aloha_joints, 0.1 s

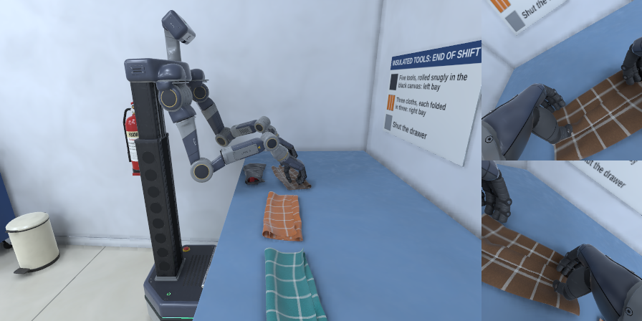R joints 12 20 -23 86 12 -65 8, 558 -114 842, 2 16 -99, 99 11 4, 18, tips 15 29 124, 21 63 125, 4 63 125, -12 63 122, -27 65 110. L joints 22 30 -57 90 4 -72 48, 549 62 868, 5 -15 -99, -99 -11 -3, 40, tips 15 -20 124, 21 -74 125, 4 -74 126, -13 -75 122, -27 -77 110. Torso joints 612. Base. Camera 379 -1205 1282, -5 95 -30, 100 4 -4
[0.385, 0.529, -0.992, 1.570, 0.073, -1.263, 0.832, 0.41, 0.015, -0.020, 0.124, 0.021, -0.074, 0.125, 0.004, -0.074, 0.126, -0.013, -0.075, 0.122, -0.027, -0.077, 0.110, 0.207, 0.352, -0.402, 1.509, 0.207, -1.137, 0.145, 0.19, 0.015, 0.029, 0.124, 0.021, 0.063, 0.125, 0.004, 0.063, 0.125, -0.012, 0.063, 0.122, -0.027, 0.065, 0.110, 0.612, 0.000, 0.000, 0.000]

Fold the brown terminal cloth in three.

[0.393, 0.526, -0.991, 1.574, 0.076, -1.263, 0.823, 0.42, 0.015, -0.019, 0.124, 0.021, -0.074, 0.125, 0.004, -0.074, 0.126, -0.012, -0.074, 0.122, -0.027, -0.077, 0.110, 0.208, 0.350, -0.402, 1.510, 0.207, -1.135, 0.144, 0.19, 0.015, 0.031, 0.124, 0.021, 0.062, 0.125, 0.004, 0.063, 0.125, -0.012, 0.059, 0.122, -0.027, 0.061, 0.110, 0.612, 0.000, 0.000, 0.000]
